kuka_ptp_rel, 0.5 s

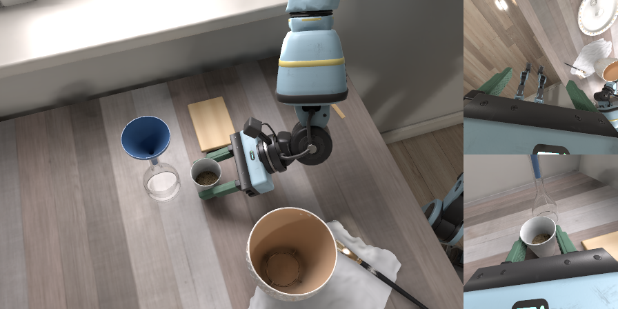R joints 37 80 -68 103 -17 -70 -48, 388 -636 43, 58 -72 -39, -78 -63 1, 53. L joints 137 10 -91 82 114 -96 73, 466 -1 416, 0 0 -100, 0 -100 0, 110. Torso joints 449. Camera 646 -442 745, -41 -22 -88, -47 88 0

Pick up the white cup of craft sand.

R: PTP_REL {A1 0.34, A2 5.02, A3 1.19, A4 6.85, A5 2.47, A6 -1.57, A7 -1.62}
R: GRIP(50.1)
L: PTP_REL {A1 0.00, A2 0.07, A3 0.00, A4 0.08, A5 0.00, A6 0.02, A7 0.02}
